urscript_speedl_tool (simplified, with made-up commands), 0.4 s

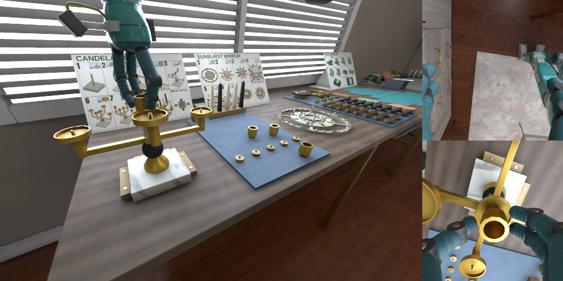R -134 86 305, 0 100 -1, -76 0 65, 38, tips 0 -28 146, 12 27 146, -12 28 147. L -452 -119 -257, 0 100 0, 83 0 56, 126, tips 0 75 145, 12 -74 147, -12 -74 147. Base. Head -34 30. Camera 277, 0 50 87, 100 0 0

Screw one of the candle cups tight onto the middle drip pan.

right: speedl(in_tool([-0.004, 0.001, 0.000, 0.02, -0.01, -2.07]), a=5)
right: rq_move(177)
right: set_thumb([0.000, 0.000, 0.000])
right: set_index([0.000, 0.000, 0.000])
right: set_middle([0.000, 0.000, 0.000])
left: speedl(in_tool([0.000, 0.000, 0.000, 0.00, 0.00, 0.00]), a=5)
left: rq_move(0)
left: set_thumb([0.000, 0.000, 0.000])
left: set_index([0.000, 0.000, 0.000])
left: set_middle([0.000, 0.000, 0.000])
set_base([0.000, 0.000, 0.000])
set_head([0.00, 0.00])
